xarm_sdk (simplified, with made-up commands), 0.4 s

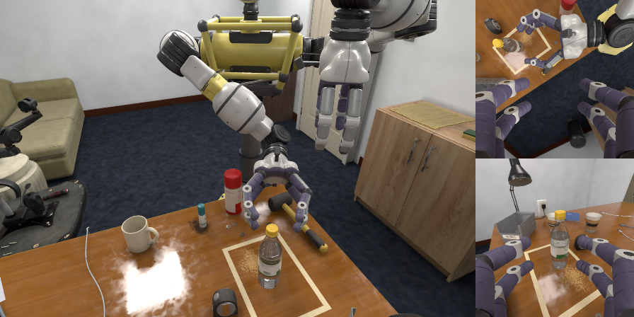R 916 174 144, 96 6 -28, 6 -100 0, 100, tips 29 -63 234, 29 63 234, -29 62 234, -29 -63 234. L 814 304 384, 0 0 -100, -100 8 0, 110, tips 29 68 234, 29 -68 235, -29 -68 235, -29 68 235. Camera 1514 160 721, -84 -14 -53, -15 99 -1
right.set_servo_cartesian([916.1, 174.1, 144.2, -179.9, -74.0, 3.4])
right.set_gripper_position(421)
right.move_thumb(29.5, -62.9, 234.5)
right.move_index(29.5, 62.5, 234.4)
right.move_middle(-29.5, 62.3, 234.2)
right.move_ring(-29.5, -62.7, 234.3)
left.set_servo_cartesian([814.4, 304.3, 384.4, 179.9, 0.1, -94.6])
left.set_gripper_position(462)
left.move_thumb(29.5, 67.6, 234.5)
left.move_index(29.5, -67.7, 234.6)
left.move_middle(-29.5, -67.7, 234.6)
left.move_ring(-29.5, 67.7, 234.7)

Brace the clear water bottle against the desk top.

right.set_servo_cartesian([938.2, 171.2, 124.2, -179.9, -74.0, 0.8])
right.set_gripper_position(373)
right.move_thumb(29.5, -57.0, 234.5)
right.move_index(29.5, 57.5, 234.3)
right.move_middle(-29.5, 57.3, 234.2)
right.move_ring(-29.5, -57.6, 234.3)
left.set_servo_cartesian([814.1, 304.4, 384.8, 180.0, 0.1, -94.4])
left.set_gripper_position(466)
left.move_thumb(29.5, 68.3, 235.0)
left.move_index(29.5, -68.1, 234.7)
left.move_middle(-29.5, -68.1, 234.7)
left.move_ring(-29.5, 68.1, 234.8)
